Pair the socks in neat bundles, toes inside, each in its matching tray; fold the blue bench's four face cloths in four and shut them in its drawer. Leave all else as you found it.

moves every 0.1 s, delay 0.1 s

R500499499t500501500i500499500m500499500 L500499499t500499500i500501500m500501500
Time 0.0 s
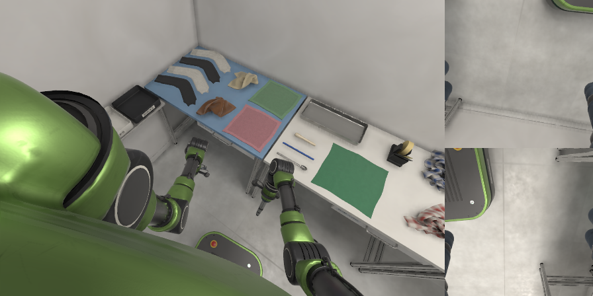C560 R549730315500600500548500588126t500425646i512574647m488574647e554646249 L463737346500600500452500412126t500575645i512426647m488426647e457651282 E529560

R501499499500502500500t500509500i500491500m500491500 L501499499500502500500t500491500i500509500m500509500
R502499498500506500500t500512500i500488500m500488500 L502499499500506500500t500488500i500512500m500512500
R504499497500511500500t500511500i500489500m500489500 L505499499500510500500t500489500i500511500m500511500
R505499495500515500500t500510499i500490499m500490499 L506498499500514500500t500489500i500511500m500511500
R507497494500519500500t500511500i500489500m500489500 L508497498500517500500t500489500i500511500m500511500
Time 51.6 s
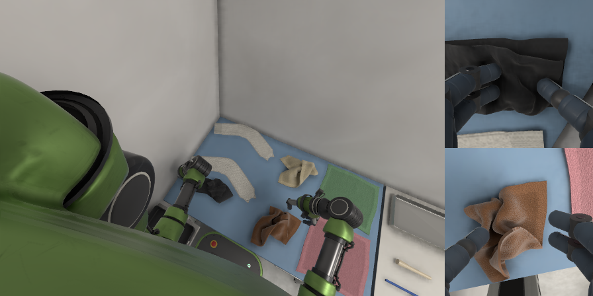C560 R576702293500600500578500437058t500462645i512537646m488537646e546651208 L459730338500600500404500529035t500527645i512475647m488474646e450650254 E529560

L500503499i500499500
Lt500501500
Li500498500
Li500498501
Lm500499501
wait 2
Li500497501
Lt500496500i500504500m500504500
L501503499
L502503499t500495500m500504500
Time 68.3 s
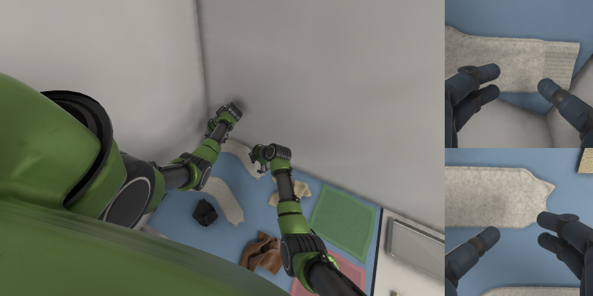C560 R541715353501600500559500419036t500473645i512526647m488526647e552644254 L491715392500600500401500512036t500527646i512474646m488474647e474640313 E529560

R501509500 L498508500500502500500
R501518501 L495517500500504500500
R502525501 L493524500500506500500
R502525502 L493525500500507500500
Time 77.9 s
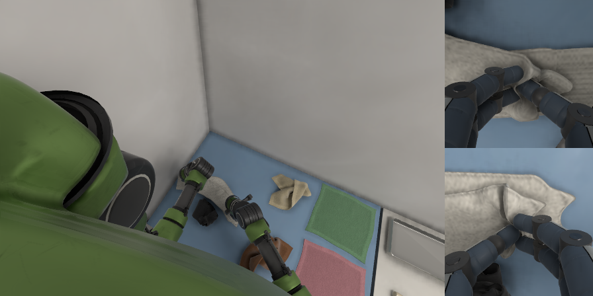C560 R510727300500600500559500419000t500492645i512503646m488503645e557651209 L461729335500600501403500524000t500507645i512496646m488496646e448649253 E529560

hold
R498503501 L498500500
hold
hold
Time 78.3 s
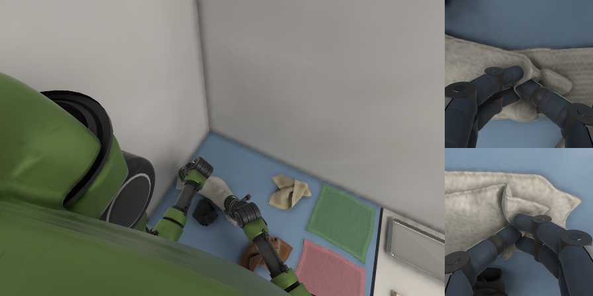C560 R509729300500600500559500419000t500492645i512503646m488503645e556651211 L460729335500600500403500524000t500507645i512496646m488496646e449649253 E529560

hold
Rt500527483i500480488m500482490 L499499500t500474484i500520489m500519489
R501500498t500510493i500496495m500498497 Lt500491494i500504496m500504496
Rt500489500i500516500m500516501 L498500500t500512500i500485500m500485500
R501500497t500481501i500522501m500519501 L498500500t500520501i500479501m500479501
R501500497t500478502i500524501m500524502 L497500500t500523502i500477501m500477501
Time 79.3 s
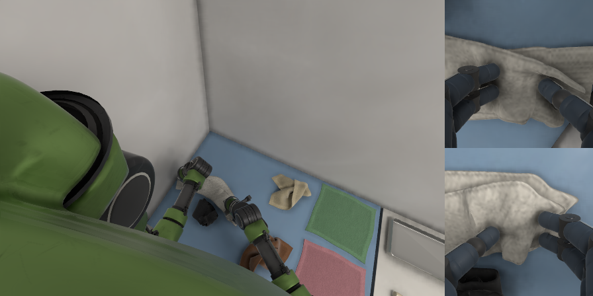C560 R510729299500600500559500419038t500472645i512527647m488527647e556651210 L459729336500600500403500524037t500528645i512474647m488473646e449649253 E529560

R501499497 L497500500
R501499497 L497500499
R501500497
R502500497 L498499499
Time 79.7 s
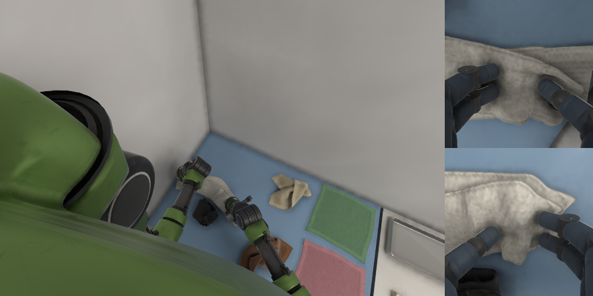C560 R510729299500600500559500419036t500473645i512526647m488526647e557651209 L458729336500600500403500524036t500527645i512474647m488474646e449649253 E529560

R502499497 L498498500
R501493498 L498493500
R500486499 L499486500
R500480499 L499480499
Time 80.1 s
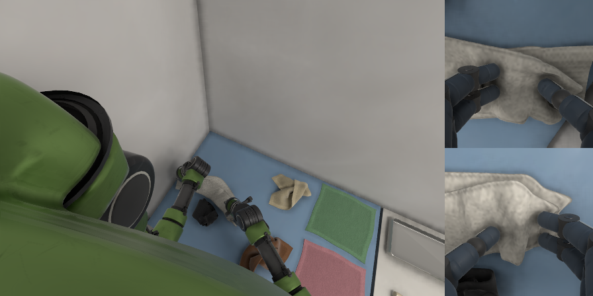C560 R511729298500600500559500419036t500473645i512526647m488526647e557651208 L457729336500600500403500524036t500527645i512474647m488474646e450649253 E529560

R501477499 L501476499
R503473500 L504474497500503500500
R506470501 L510472496500505500500
R510467502 L517470493500507500500
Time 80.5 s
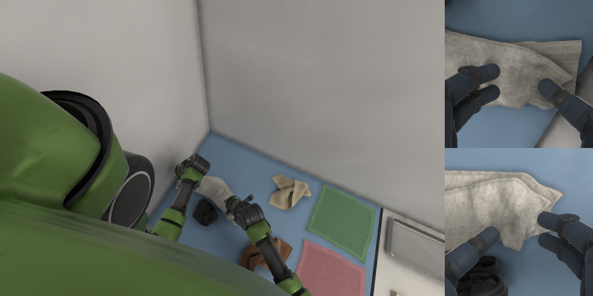C560 R511722298500600500559500419036t500473645i512526647m488526647e558651207 L458722336500600501403500524036t500527645i512474647m488474646e449649251 E529560

R514467503 L522471491500507500500
R512475502 L518478492
hold
L504495498499501500500
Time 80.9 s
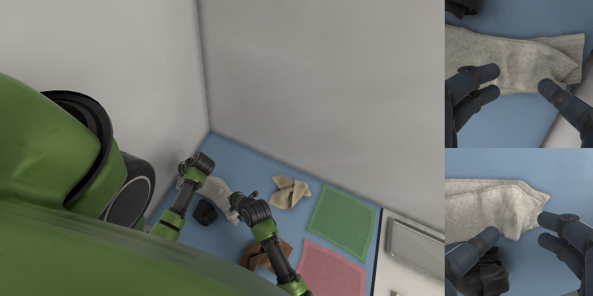C560 R515712299500600501559501419036t500473645i512526647m488526647e558650205 L463713334500600501405500531036t500527645i512474647m488474646e446648249 E529560

hold
hold
hold
hold
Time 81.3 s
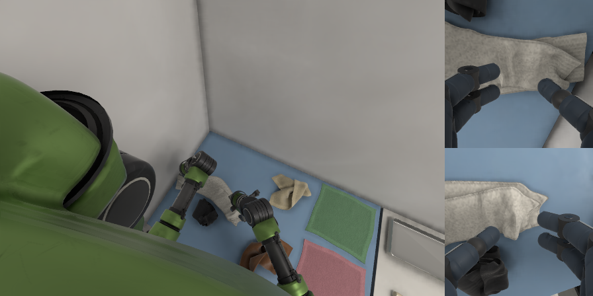C560 R516710299500600500559500419036t500473645i512526647m488526647e558650205 L464711334500600500405500532036t500527645i512474647m488474646e445648250 E529560

R515495496500498500500 L510500493500503500500t500501500m500499500
R531490493500496500500 L520500486501506500500
R543487490500494500500 L529500480501509500500
R546486490500493500500 L531500477500510500500
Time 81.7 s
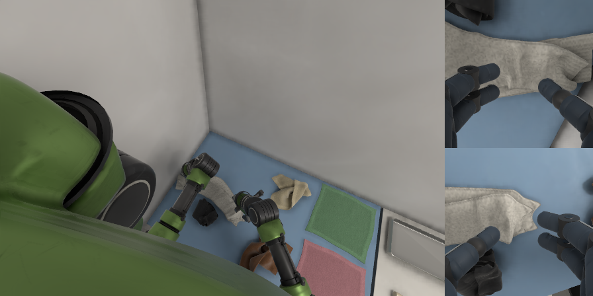C560 R521709298500600500561500421036t500473645i512526647m488526647e558650203 L468712331500600500407500536037t500528645i512474647m488474646e444648249 E529560

R546487490500493499500 L531501477500510500500
R545488491500493499500 L531501477500510500500
R544490492500493499500 L531502478500510499500
R542491493500493500500 L531502477499510499500
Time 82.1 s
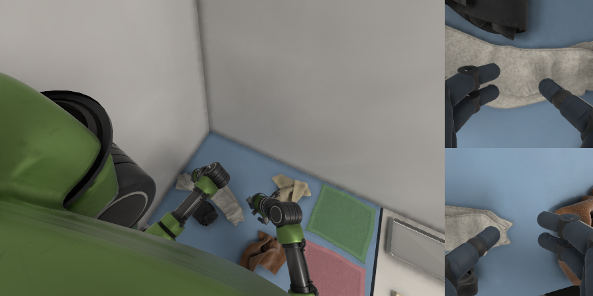C560 R536705295500600500567500426036t500473645i512526647m488526647e554649197 L478712324499600501411499546038t500528645i512474647m488473646e438648251 E529560

R541493493500494500500 L530502477499509499500
R540494494500495500500 L531502476499510500500
R540495495500496499500 L532503475500511500500
R539495495500496499500 L533505473500512500500
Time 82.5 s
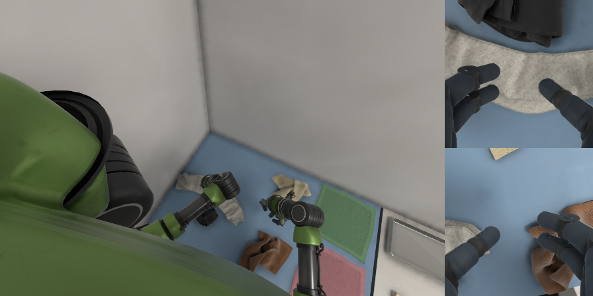C560 R550702293499600500572501431036t500473645i512526647m488526647e549649196 L489713317500600500417500556038t500528645i512474647m488473646e434648256 E529560

R538496496500496499500 L534508471500512499500
R538496496 L535511469499513499500
R537497497500497500500 L534514469499513499500
R536497497499497500500 L531515471499513500500
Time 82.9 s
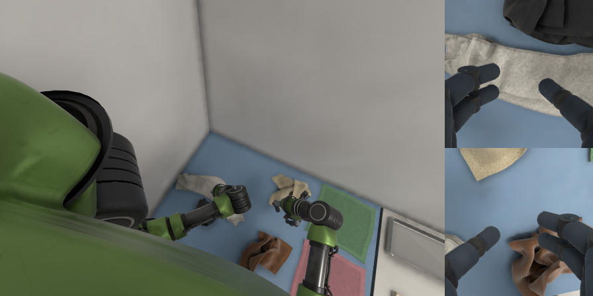C560 R562701292500600501575500434036t500473645i512526647m488526647e545649199 L500715307500600501426499567038t500528645i512474647m488473646e433648262 E529560

R534498498499496500500 L525516477500513500500
R532498499500496499500 L518516483500512500500
R522499499 L510516490500509499500
R512499499 L504516495
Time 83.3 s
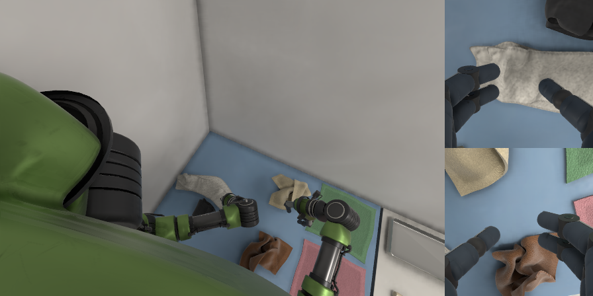C560 R573700292500600500577500437036t500473645i512526647m488526647e544650205 L508721300500600501436499577038t500528645i512474647m488473646e436649267 E529560

L501517498
R500499499 L500517499
L500514499
L500511499
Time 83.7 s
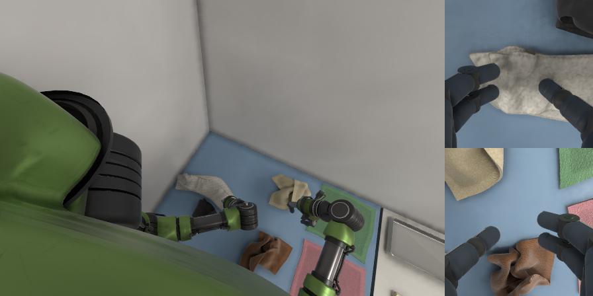C560 R575700291500600501578500437036t500473645i512526647m488526647e545650206 L509726299500600501438500579038t500528645i512474647m488473646e437650268 E529560

L500508499
L499506500
L499505500
L499505500
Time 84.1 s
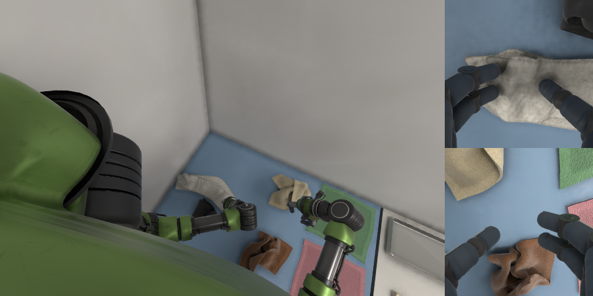C560 R575700292500600501578500437036t500473645i512526647m488526647e545650206 L509729299500600501438500579038t500528645i512474647m488473646e438650268 E529560

hold
hold
Li500499500
hold
Lm500499501
Lt500500501
hold
hold
R499500500
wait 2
L499502500t500494500i500504500m500505500
hold
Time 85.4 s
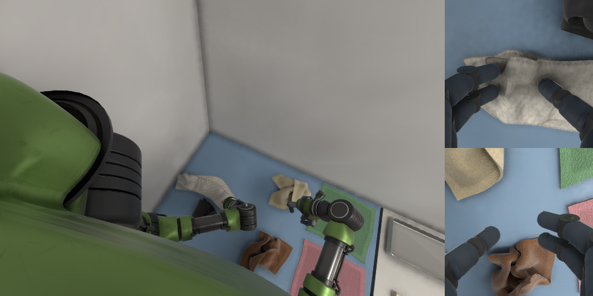C560 R575700292500600501578500437036t500473645i512526647m488526647e545650206 L509730300501600501438500579037t500528646i512473646m488473647e438650268 E529560

L498502501i500504500m500505500
L497502501t500494500i500504500m500505500
L497502502t500495500i500504500m500505500
Lt500495500i500504500m500505500
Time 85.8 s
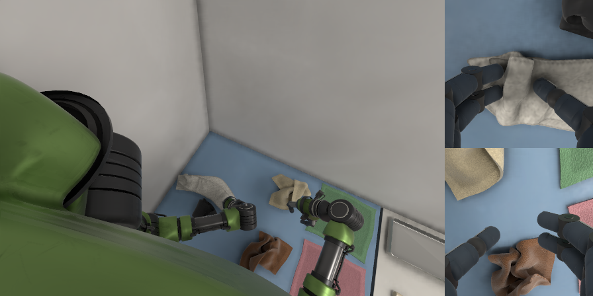C560 R575700292500600501578500437036t500473645i512526647m488526647e545650206 L508730300501600501438500579027t500522646i512477646m488478647e438650268 E529560

L497502501t500495500i500504500m500505500
L497502501t500495500i500504500m500505500
L497502501t500495500i500504500m500505500
L497502502t500495500i500504500m500505500
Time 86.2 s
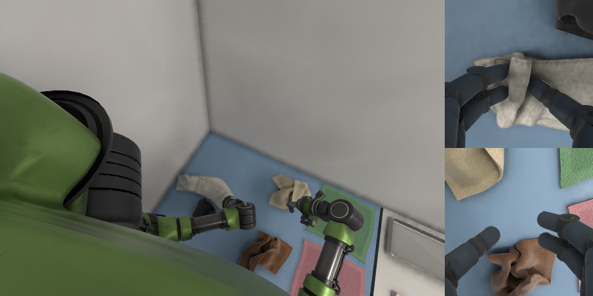C560 R575700292500600501578500437036t500473645i512526647m488526647e545650206 L508730301501600501438500579016t500516645i512482646m488484647e438650268 E529560

Lt500495500i500504500m500505500
L498502502t500495500i500504500m500505500
L498502501t500495500i500504500m500505500
L498502501t500495500i500504500m500505500
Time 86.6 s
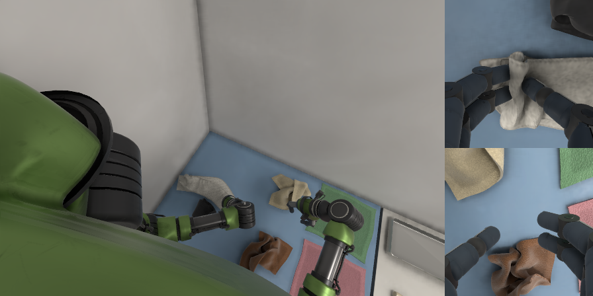C560 R575700292500600501578500437036t500473645i512526647m488526647e545650206 L507730301501600501438500579006t500511645i512486646m488489647e437650268 E529560

L498502501t500499500i500504500m500506500
Li500505500m500506499
Li500505500m500502499
Li500506500
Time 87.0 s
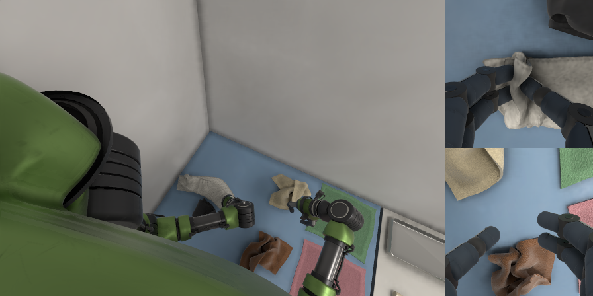C560 R575700292500600501578500437036t500473645i512526647m488526647e545650206 L507730302501600501438500579003t500510646i512489647m488491648e437650268 E529560

Lt500500499i500506499
Li500507499
Lt500493497i500506497m500506497
Lt500481491i500514493m500515493
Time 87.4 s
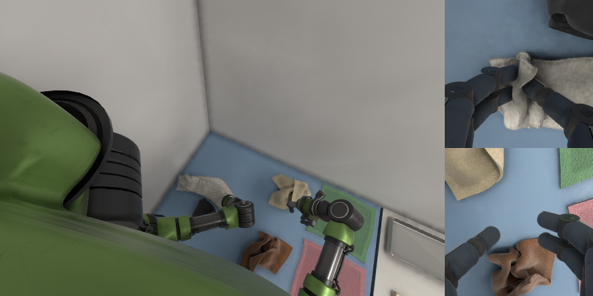C560 R575700292500600501578500437036t500473645i512526647m488526647e545650206 L507730302501600501438500579002t500511645i512492647m488491647e437650267 E529560

Lt500471483i500522488m500523488
Lt500469480i500524486m500525487
hold
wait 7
L500495499
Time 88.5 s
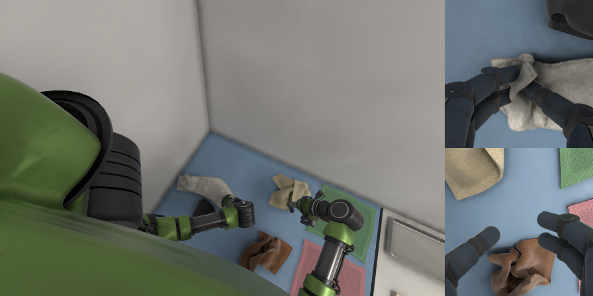C560 R575700292500600501578500437036t500473645i512526647m488526647e545650206 L507730302501600501438500579000t500509644i512493646m488493646e437650267 E529560

L502488498500499501500
L505484498m500523487
L508483497500498500500
L510485496500498500500
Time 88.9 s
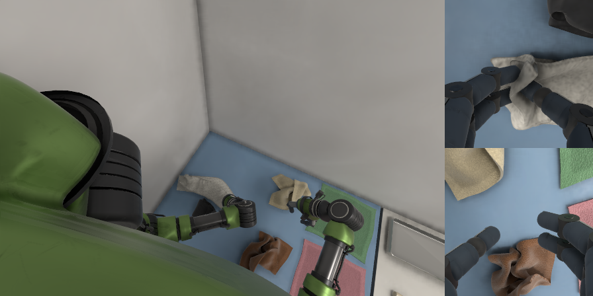C560 R575700292500600501578500437036t500473645i512526647m488526647e545650206 L508727301500600500438500578000t500509644i512493646m488493646e438650267 E529560

L513487495500497500500
L516489494500496500500
L518491493500496500500
L521493492500496500500
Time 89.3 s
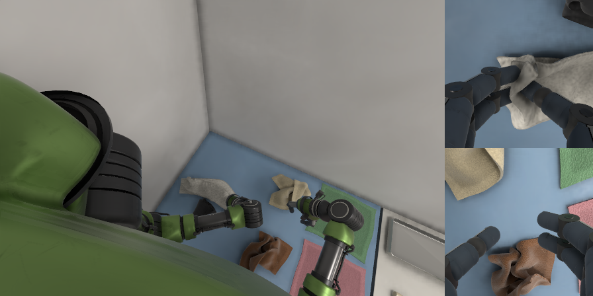C560 R575700292500600501578500437036t500473645i512526647m488526647e545650206 L512723300500600501435500576000t500509644i512493646m488494646e440650269 E529560

L523495492499496500500
L517497494
Lt500471482
L503499498
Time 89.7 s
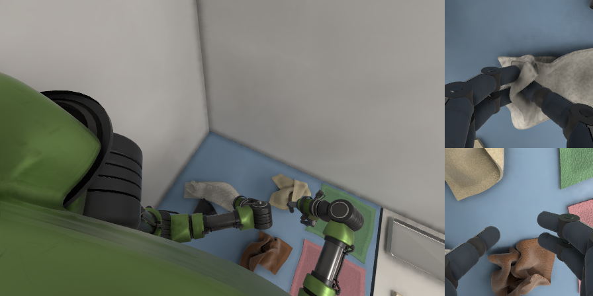C560 R575700292500600501578500437036t500473645i512526647m488526647e545650206 L519721298500600500432500573000t500509644i512493646m488494646e446651270 E529560

hold
hold
hold
hold
hold
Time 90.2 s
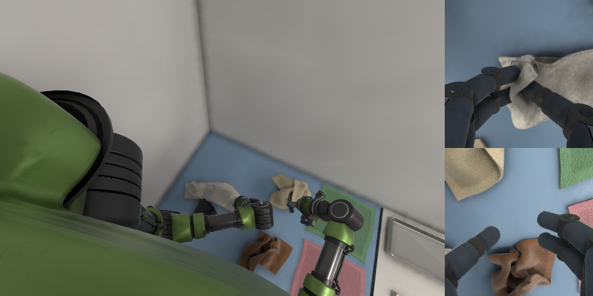C560 R575700292500600501578500437036t500473645i512526647m488526647e545650206 L519721297500600500432500573000t500509644i512493646m488494646e447651270 E529560

L499500500
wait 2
L499500500501500500500
hold
L497496502
L492490508500498500500
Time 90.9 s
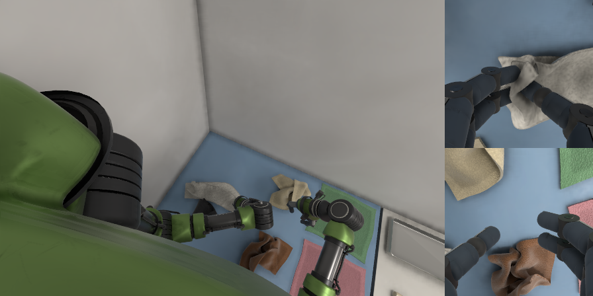C560 R575700292500600501578500437036t500473645i512526647m488526647e545650206 L519721298500600500432500573000t500509644i512493646m488494646e447651270 E529560

L487485514
L483484519500497500500
L481486521500496500500
L479490523500494500500
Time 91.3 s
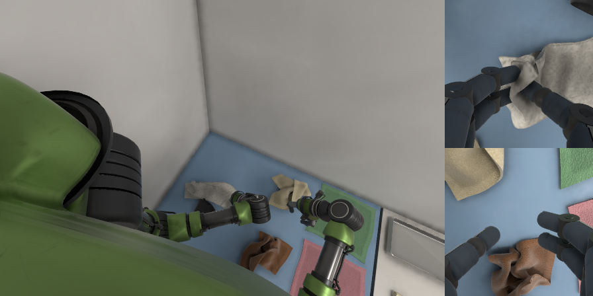C560 R575700292500600501578500437036t500473645i512526647m488526647e545650206 L515717302500600500430500571000t500509644i512493646m488494646e445651269 E529560

L477493525500492500500
L476495527501491500500
L475498527501491500500
L474504526501490500500
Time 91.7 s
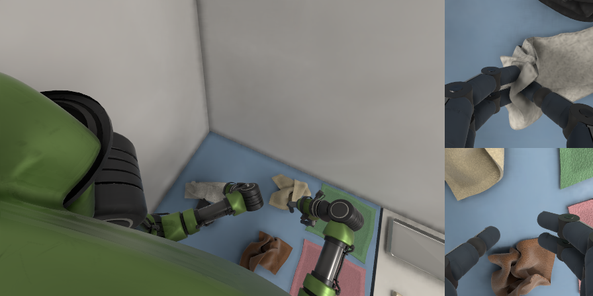C560 R575700292500600501578500437036t500473645i512526647m488526647e545650206 L508714311500600500424501565000t500508644i512493646m488494646e442650267 E529560

L474510524501490500500
L476515521501489500500
L478517517500490501500
L482517513500492501500
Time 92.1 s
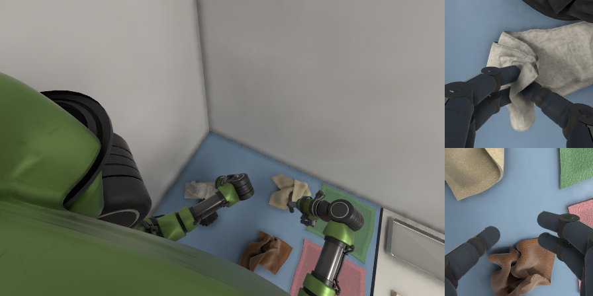C560 R575700292500600501578500437036t500473645i512526647m488526647e545650206 L500718319501600500417501556000t500508644i512493646m488494646e442650264 E529560

L485516510500494500500
L487515508501495500500
L489514505501495500500
L491513504501495500500
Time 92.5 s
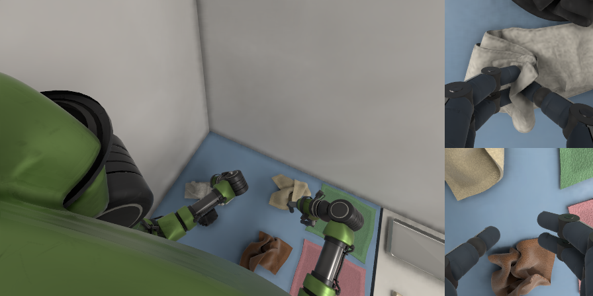C560 R575700292500600501578500437036t500473645i512526647m488526647e545650206 L495723323500600500413500550000t500508644i512493646m488494646e443650262 E529560

L494510502500495500500
L497506501
hold
hold
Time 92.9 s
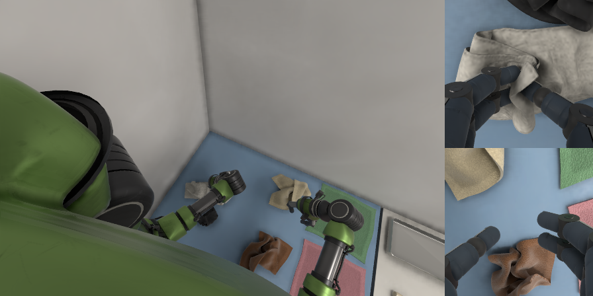C560 R575700292500600501578500437036t500473645i512526647m488526647e545650206 L493726323500600500411500545000t500508644i512493646m488494646e444650262 E529560

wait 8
Lt500472483i500522488m500521489
Lt500485491i500511494m500510494
Lt500505499i500493499m500492499
Lt500517501i500483500m500482501
